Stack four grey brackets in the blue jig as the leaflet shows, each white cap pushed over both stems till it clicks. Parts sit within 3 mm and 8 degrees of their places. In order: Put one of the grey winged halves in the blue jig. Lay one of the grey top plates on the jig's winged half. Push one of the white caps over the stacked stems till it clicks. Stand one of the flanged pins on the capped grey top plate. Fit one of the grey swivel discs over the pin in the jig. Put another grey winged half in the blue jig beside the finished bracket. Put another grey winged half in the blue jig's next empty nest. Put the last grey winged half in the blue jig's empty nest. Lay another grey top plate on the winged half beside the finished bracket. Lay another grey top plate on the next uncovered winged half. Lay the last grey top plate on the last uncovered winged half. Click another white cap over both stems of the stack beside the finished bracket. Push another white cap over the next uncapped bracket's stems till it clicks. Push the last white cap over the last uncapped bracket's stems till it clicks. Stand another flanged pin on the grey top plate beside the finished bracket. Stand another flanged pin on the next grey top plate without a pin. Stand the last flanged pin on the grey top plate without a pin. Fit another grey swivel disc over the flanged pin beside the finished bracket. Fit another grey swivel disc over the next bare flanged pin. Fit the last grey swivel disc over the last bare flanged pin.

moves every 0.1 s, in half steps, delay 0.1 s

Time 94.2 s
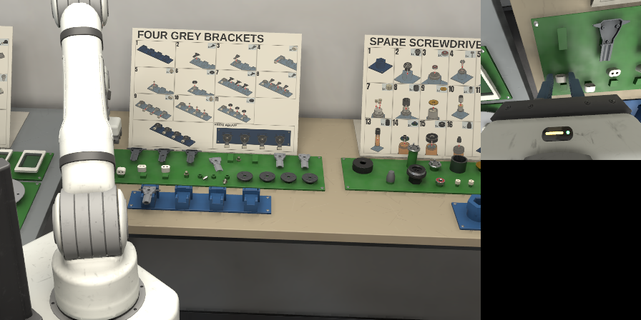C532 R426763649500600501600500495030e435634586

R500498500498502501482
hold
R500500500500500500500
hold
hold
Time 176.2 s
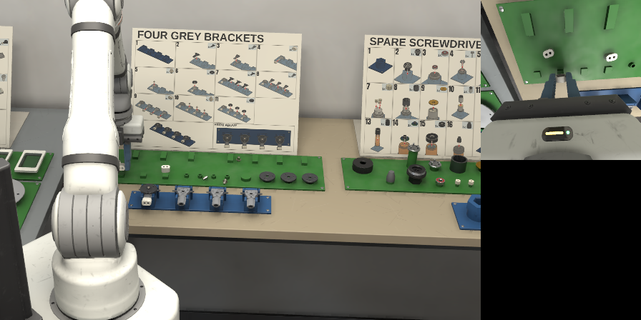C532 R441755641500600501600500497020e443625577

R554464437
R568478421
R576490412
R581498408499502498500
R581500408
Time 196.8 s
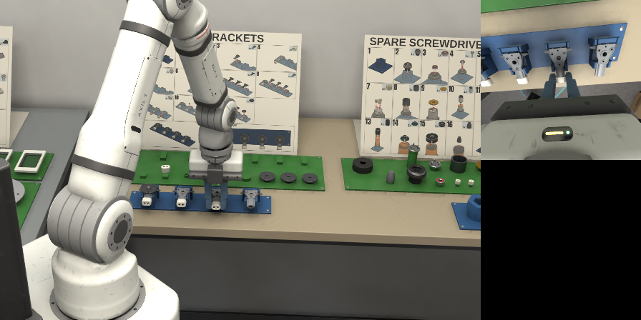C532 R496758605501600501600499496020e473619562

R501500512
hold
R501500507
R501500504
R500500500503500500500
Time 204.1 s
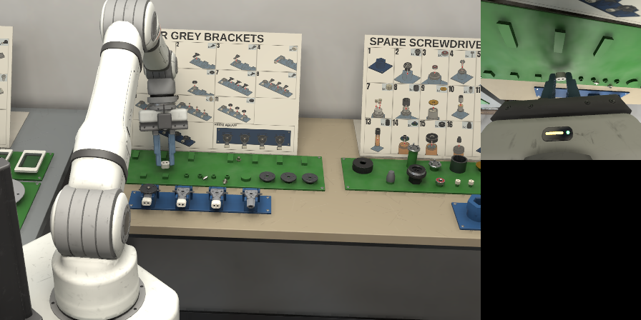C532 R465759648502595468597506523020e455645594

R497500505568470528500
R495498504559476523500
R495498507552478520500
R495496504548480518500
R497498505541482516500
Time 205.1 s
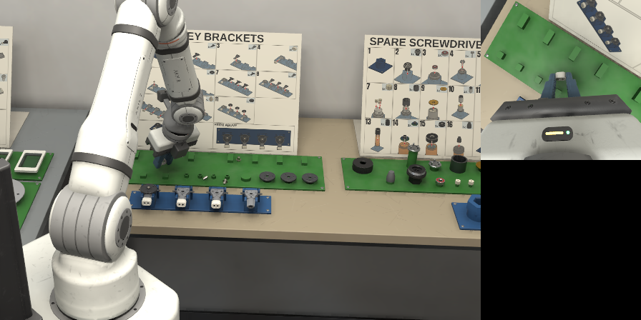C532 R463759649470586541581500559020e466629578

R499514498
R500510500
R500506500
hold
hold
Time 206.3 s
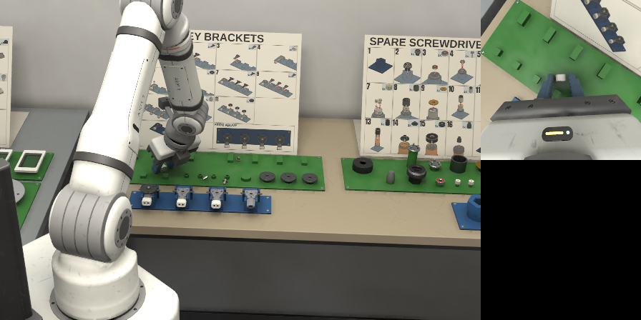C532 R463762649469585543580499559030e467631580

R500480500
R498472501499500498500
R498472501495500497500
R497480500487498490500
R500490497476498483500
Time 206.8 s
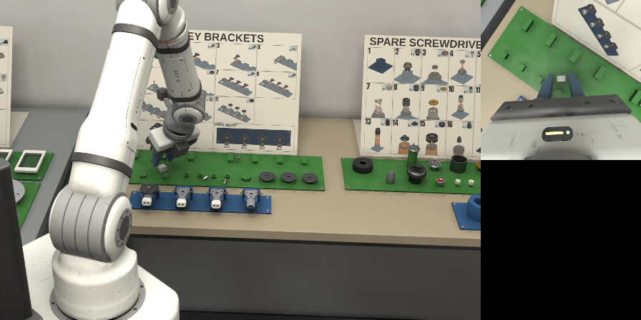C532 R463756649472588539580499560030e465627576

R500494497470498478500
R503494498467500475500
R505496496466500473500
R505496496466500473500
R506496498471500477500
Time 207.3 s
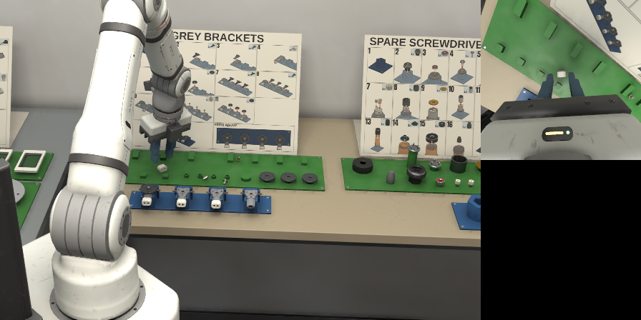C532 R463754649491599512579500561030e457628579

R506496498481500482500
R503498498489500489500
R500500497493500495500
hold
hold
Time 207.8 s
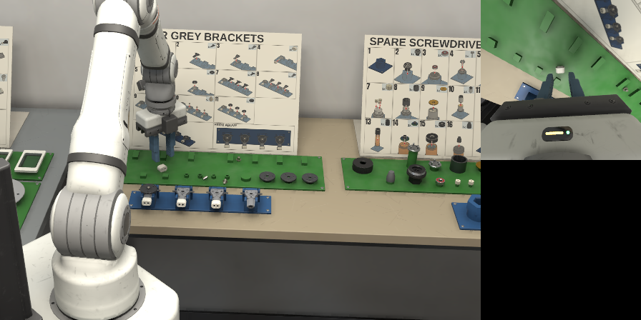C532 R464754648500600501579499561030e455630581

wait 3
R498510501500502500500
R495520504
R495532504500502500500
R497534502500502500500
R498530501
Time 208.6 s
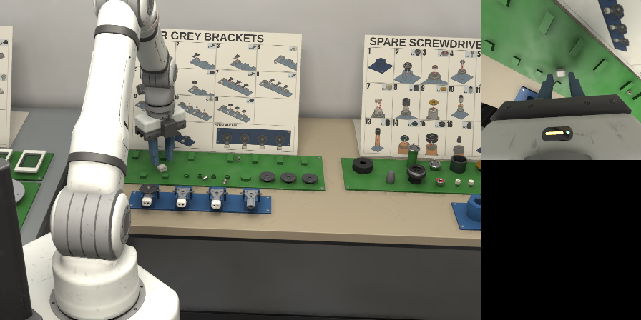C532 R463759649500600501580499560030e455633585

R498520501500502500500
hold
hold
hold
R502500499500500500482
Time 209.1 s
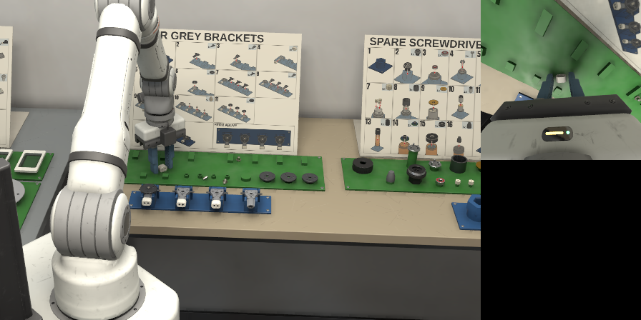C532 R463763649500600501581499559030e455634586

hold
R500500500
hold
hold
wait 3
R500488500
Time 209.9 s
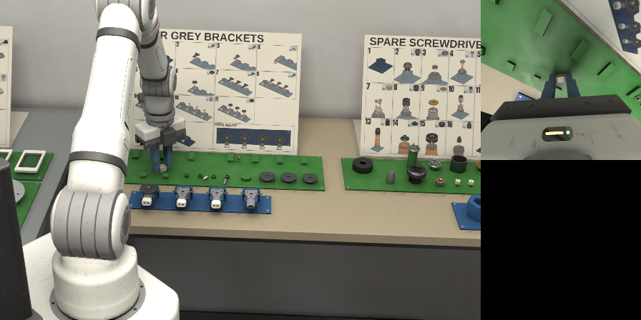C532 R463763649500600501581499559020e455634586

R502476499
R508462491500502500500
R519454480500506500500
R537452463500510500500
R552458449500514500500
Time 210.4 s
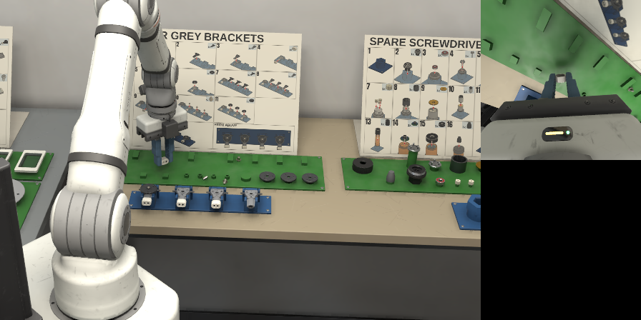C532 R467753645500600501583499556020e457628579

R559470443500520500500
R563482440500526500500
R571494431498530501500
R582498420498534501500
R588500415499536498500
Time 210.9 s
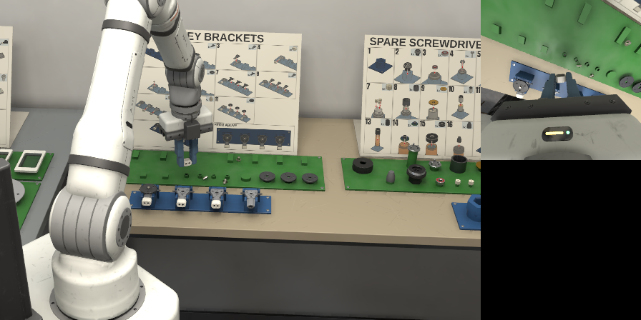C532 R483749629499600501593500537020e465620568

R587500413499536498500
R579500420499534498500
R574502426500530500500
R566508435500526500500
R559516443499520498500
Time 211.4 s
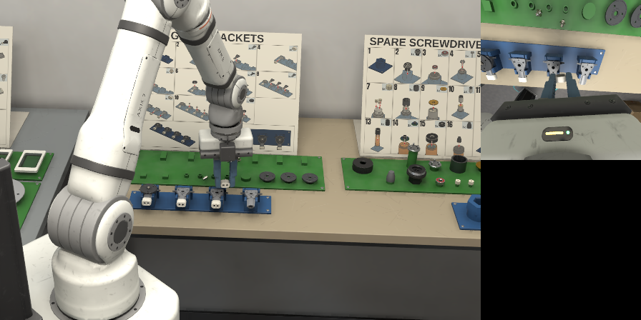C532 R504749608500600501600500507020e475617557

R550522450499516498500
R540526461499512498500
R524530481
R508532501500502500500
R501522512
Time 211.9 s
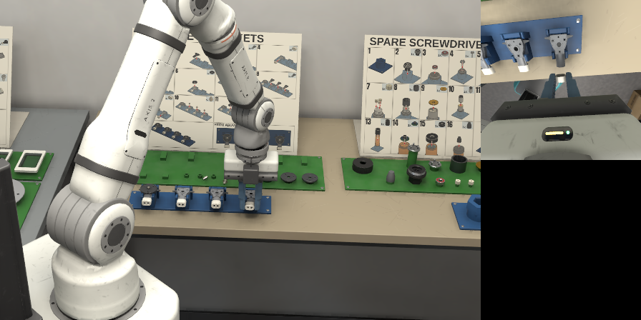C532 R515756598500600501600500496020e482620558

R501508512
R501500507
hold
hold
hold
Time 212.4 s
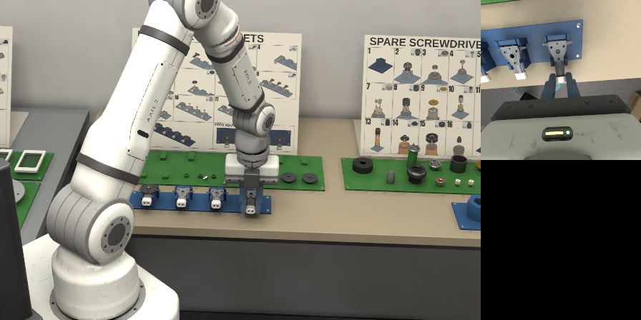C532 R515758600500600501600500496020e483621559

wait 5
R499500506
R500500510
R500500513
R501498512
R501498507
hold
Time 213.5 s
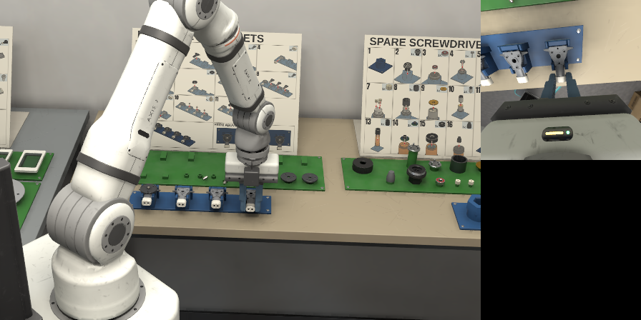C532 R515758603500600501600500496020e483622561

hold
R501500504
R500500510
R500500513
R500500510
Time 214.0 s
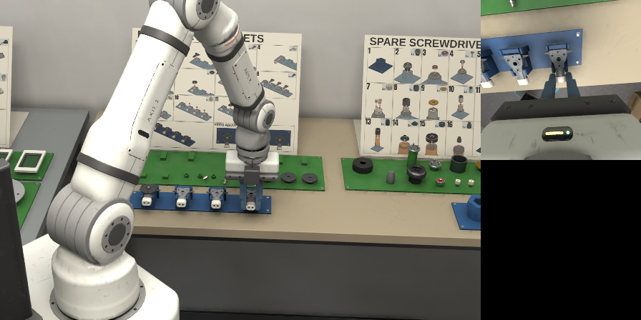C532 R515758604500600501600500496020e483622561

hold
hold
R501500504
R501500502
R500500497
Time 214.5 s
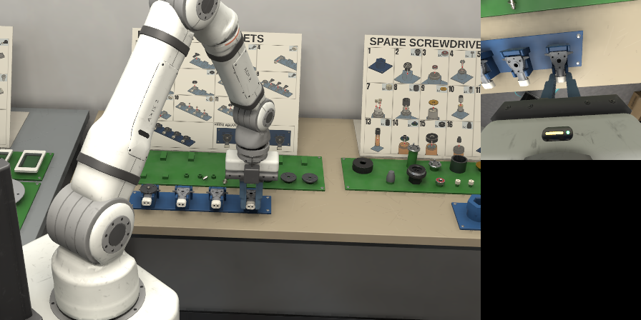C532 R515758604500600501600500496020e483622561

R501500494
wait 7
R500500500
R500500503500500500510
R500500503500500500509
hold
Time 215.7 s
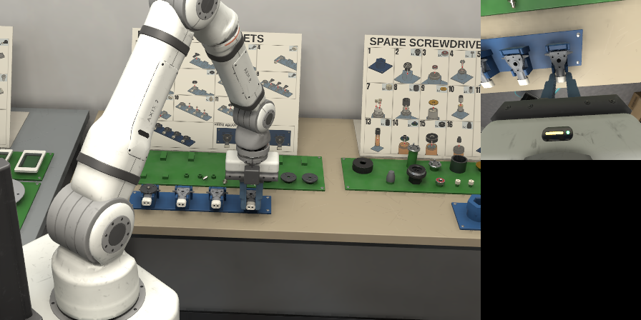C532 R515758604500600501600500496020e483622561

hold
hold
hold
R500488500
R501476502500500500489
R499468511
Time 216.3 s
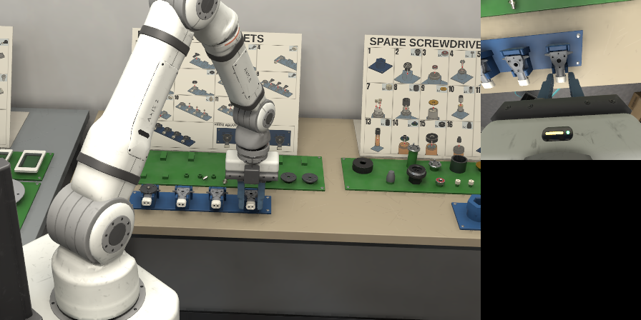C532 R515756604500600501600500496025e482621560

R497466528
R493474556
R490486581
R488494604
R488498614
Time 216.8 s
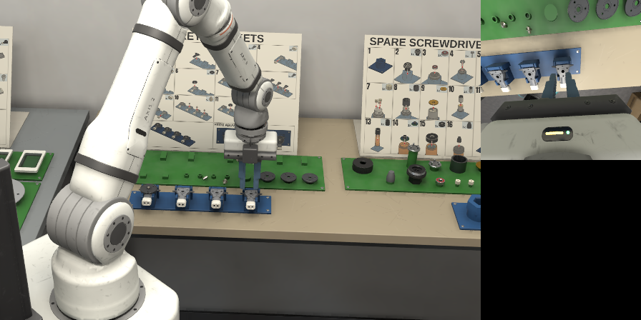C532 R514750618500600501600500496018e479623566

R489500603500500500500
R492500583
R493498556
R494500538
R494500535
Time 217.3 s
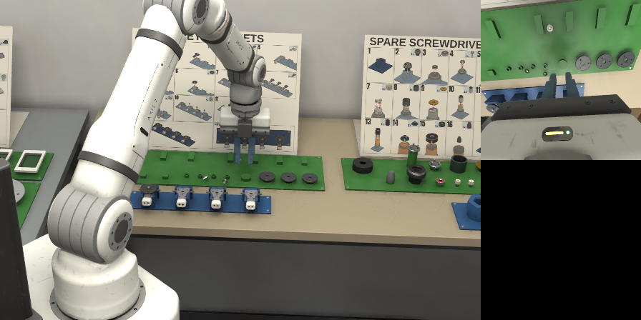C532 R511750641500600501600500496018e478632576

R495502542
R495506558
R493510572
R492512567
R494512553
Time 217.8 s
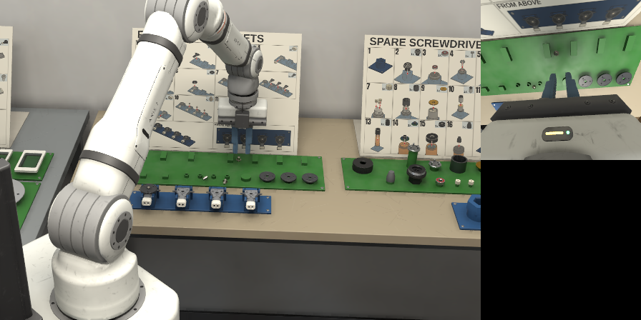C532 R510752655500600501600500496018e478641585

R496508534
R496506521
R497502510
R501500504
hold
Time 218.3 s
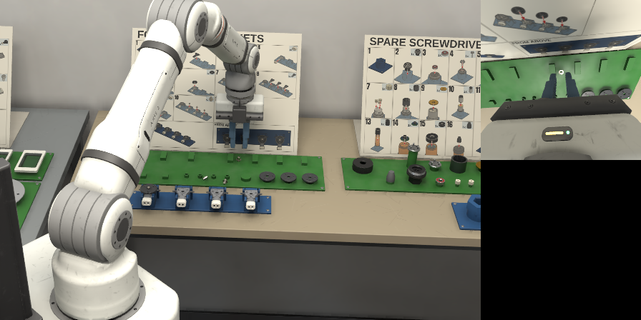C532 R509753662500600501600500496018e478645588

hold
hold
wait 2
R500508500
R500518500
R500528500
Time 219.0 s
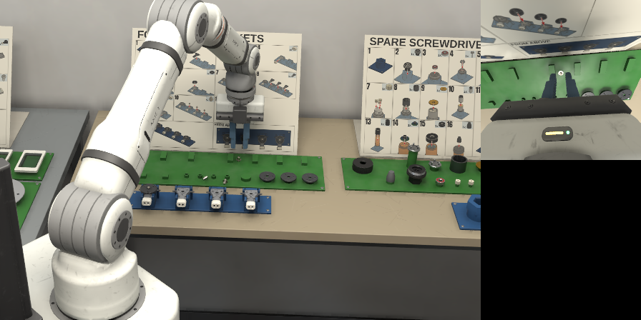C532 R509756662500600501600500496018e478646589

R499532498
R499526498
R500516500
hold
R500502500
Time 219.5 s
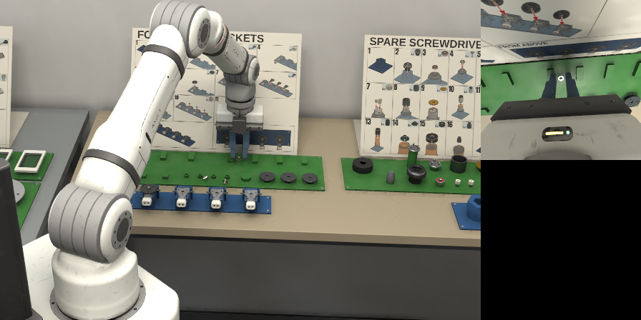C532 R509761662500600501600500496018e479649591

R500500500500500500482
hold
hold
hold
hold
hold
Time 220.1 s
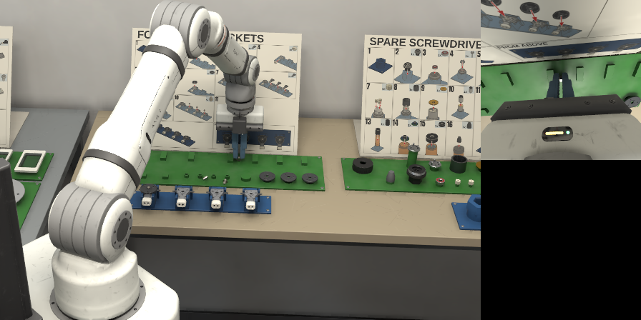C532 R509761662500600501600500496005e479649591

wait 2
R500490500
R499478498
R493462491
R484454477
R468452454
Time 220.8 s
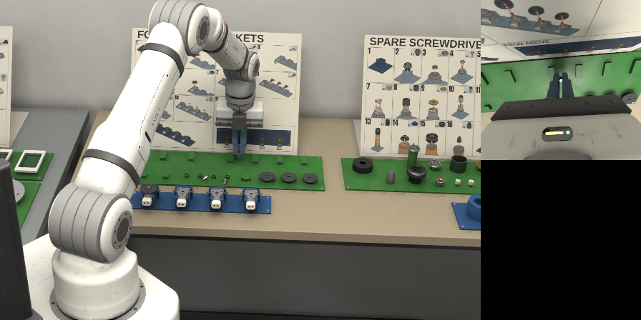C532 R508755661500600501600500496005e477643587

R454458432
R440472415
R433486402
R431496399
R432500401
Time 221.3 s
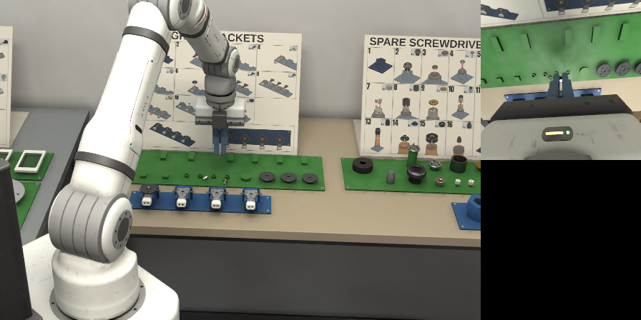C532 R492748637500600501600500496005e468625573

R437502410
R445504421
R459504438
R471504457
R482504474
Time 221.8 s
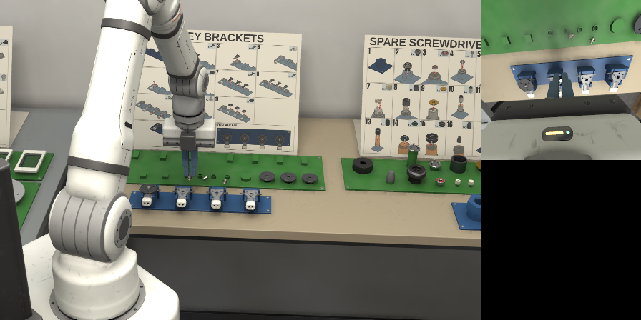C532 R480749620500600501600500496005e462616563

R489502486
R495500494
R498500497
hold
hold
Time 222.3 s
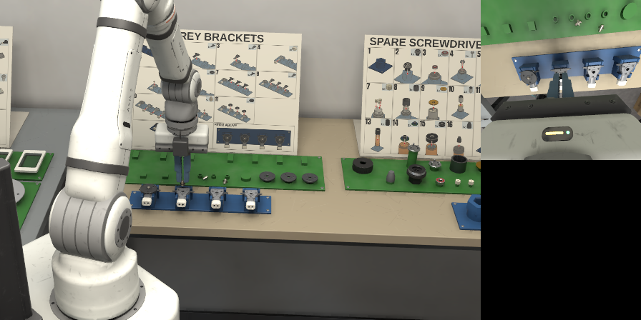C532 R477749617500600501600500496005e461616562

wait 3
R500508500
R500516500
R500518500
R500516500
R500512500
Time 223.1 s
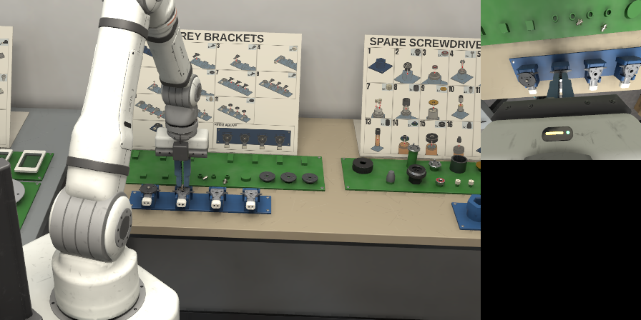C532 R477752617500600501600500496005e462617564

R500512500
hold
hold
hold
R500500500500500500510
R500500500500500500509
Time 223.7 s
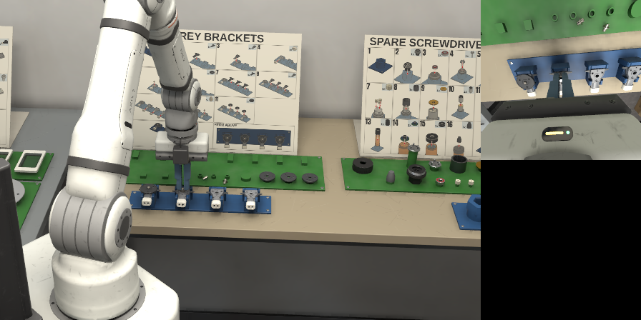C532 R477754617500600501600500496007e462618566

hold
hold
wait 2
R500490500
R500480500500500500509
R505472503502502499500
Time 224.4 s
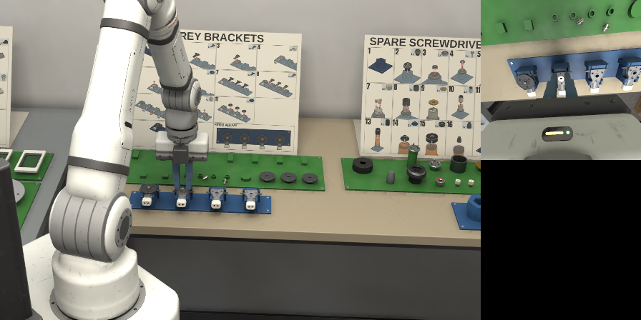C532 R477753617500600501600500496014e462617564

R516474510503504498500
R531488524506508498500
R546504535509514498500
R551508539513518497500
R547504534515518496500
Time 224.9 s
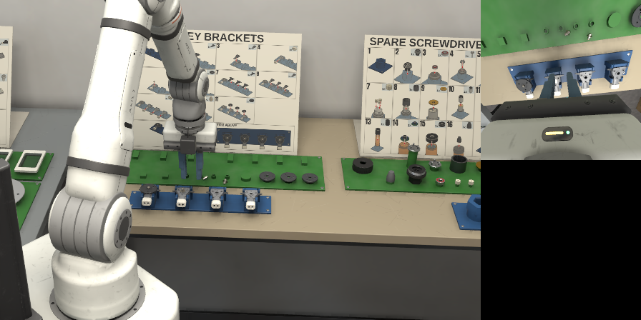C532 R486750623502600507599499486023e465618564

R533500522512514499500
R524500517509510498500
R526506520509510498500
R533512525509510498500
R535516528507510499500
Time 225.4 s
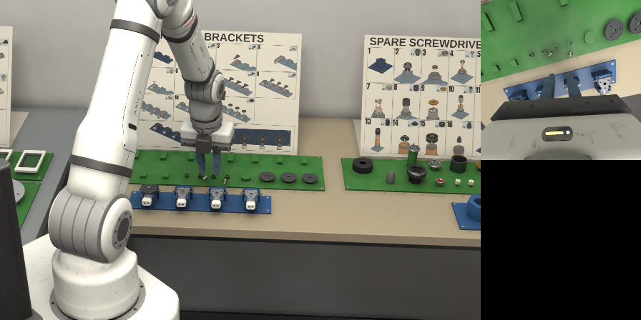C532 R494751629505599515597499476023e469620566

R531514524507508499500
R520510515504506499500
R513506510504504499500
hold
R503502500
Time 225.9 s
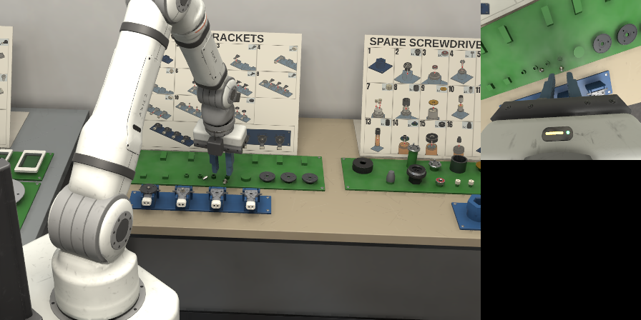C532 R500754634506598520596500470023e472623569

hold
hold
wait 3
R501510502
R502520506
R503530508
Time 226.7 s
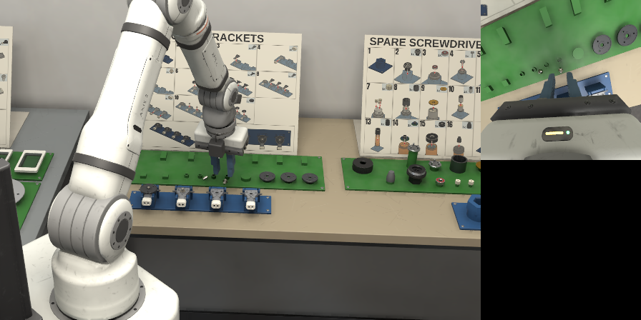C532 R500756634506598520596500470023e473625571

R503534508
R501530504
R501518504
R500508503
hold
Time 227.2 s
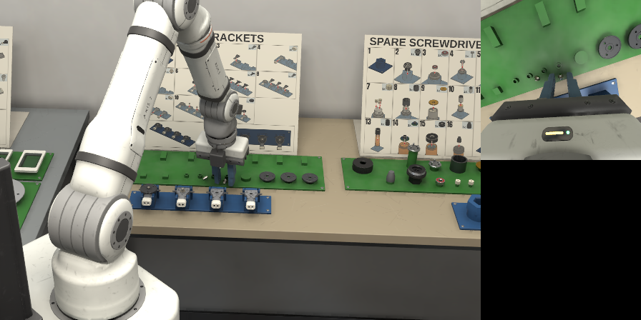C532 R501762635506598520596500470023e474628575

hold
R500498500500500500486
hold
hold
hold
hold
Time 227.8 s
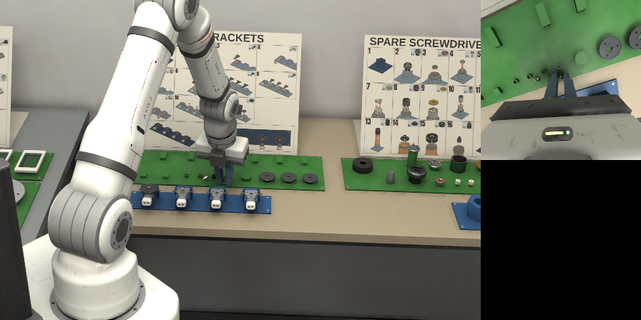C532 R501762635506598520596500470011e474628575

hold
R500492500
R500482500
R500480503494494499500
R497484510488486497500
R495494517473470495500
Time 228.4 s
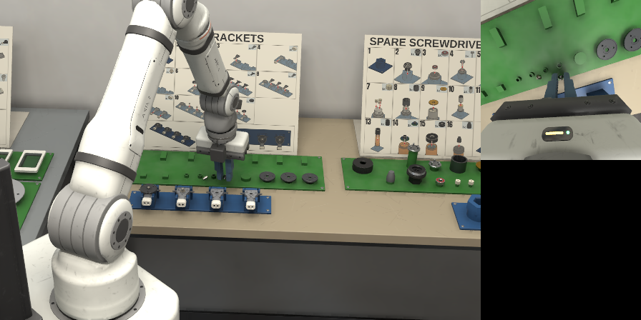C532 R501759636506599516597498475011e473627574

R496498521458454492500
R495500527449442490500
R495498532443436489500
R496498534442434487500
R498496532443436489500
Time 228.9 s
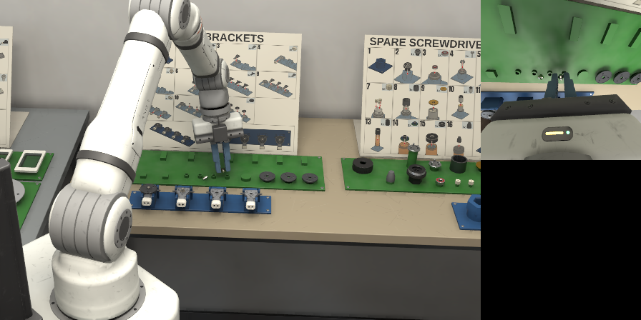C532 R499758644517595476595491530011e469642589

R500496526450444491500
R502498516461456493500
R501510512478474495500
R499518511
R498518507
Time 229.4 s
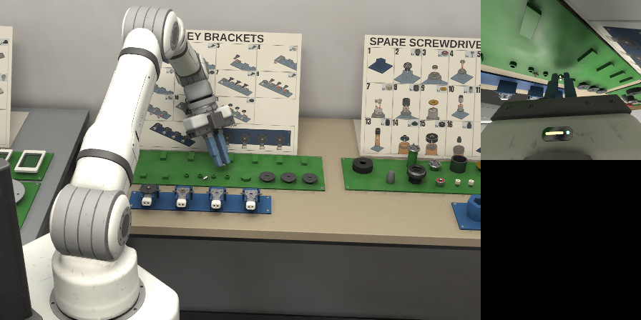C532 R499760649533584457579500561011e464656599

R500514500500500500500
hold
R500502500
hold
R500500500
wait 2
R500500500500500500510
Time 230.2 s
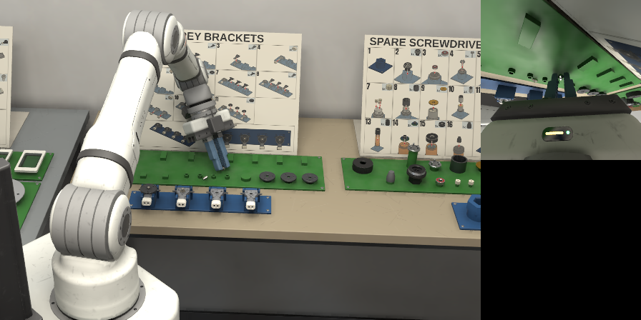C532 R499762649533584457579500561011e464657600

hold
hold
hold
hold
hold
R500488500
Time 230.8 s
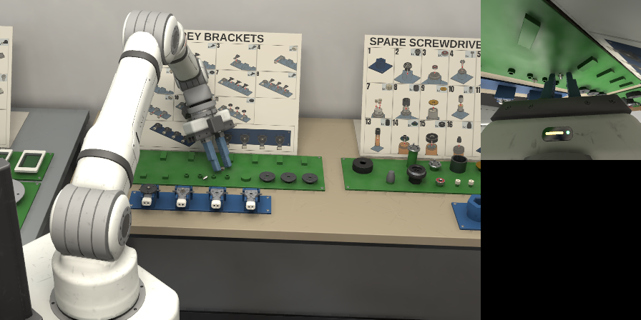C532 R499762649533584457579500561021e464657600

R500478500500500500497
R500470497502502499500
R500468497504508499500
R500474497515530493500
R502484496529554488500
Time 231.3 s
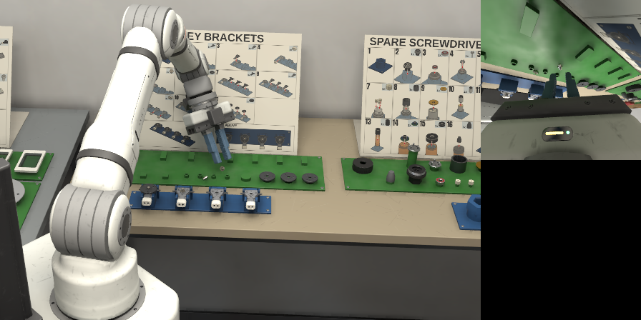C532 R499755649531586459585495553018e464652597

R502488496538570483500
R502490496540578483500
R503490498542584485500
R505492496540586486500
R503496498537588491500
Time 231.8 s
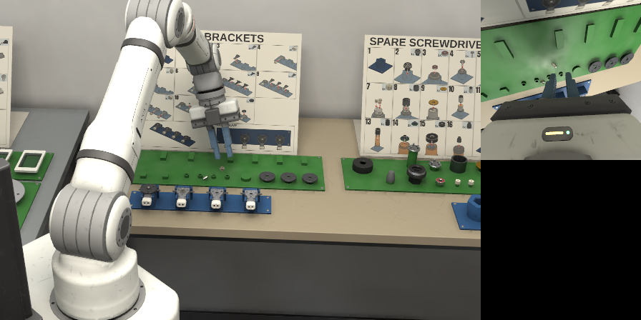C532 R500753648520594473594475479018e468643590

R500498497533588494500
R502500499532590498500
R503498498530590499500
R502498496527592505500
R502500496523592507500
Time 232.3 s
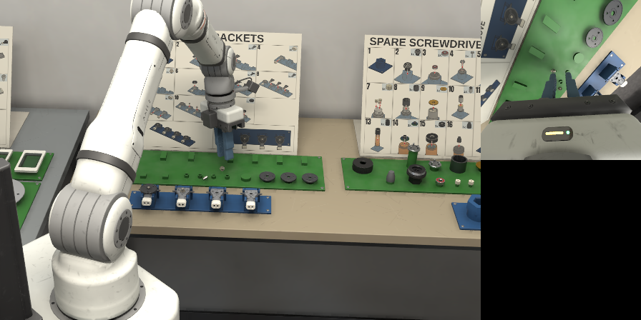C532 R501752647506599491545489411018e472636584

R502502496521592511500
R503502498520592512500
R502500496516592518500
R501502494512592521500
R502504496510588523500
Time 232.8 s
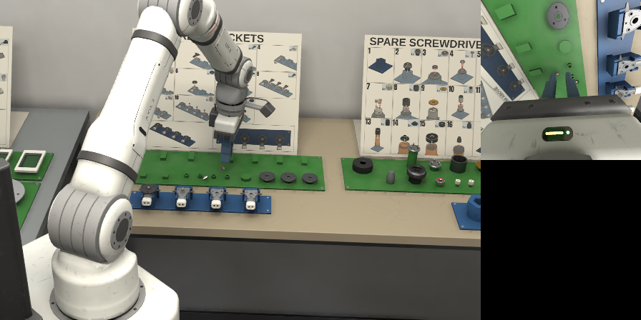C532 R501753646491599508462504408018e477632578

R502504496510580523500
R502502499508560517500
R502502499504538512500
R500502500502522506500
R502502499502512503500
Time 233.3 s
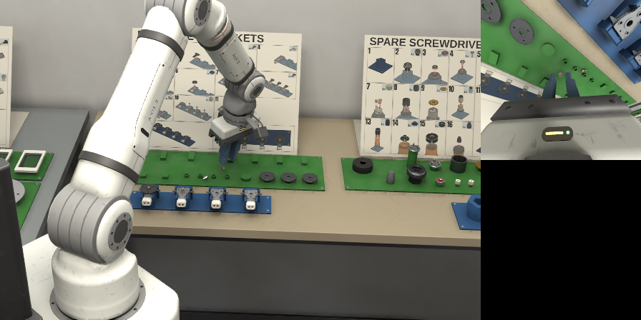C532 R502754646485597520422501437018e480631575

hold
hold
hold
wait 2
R498508501500504500500
R495520504500506500500
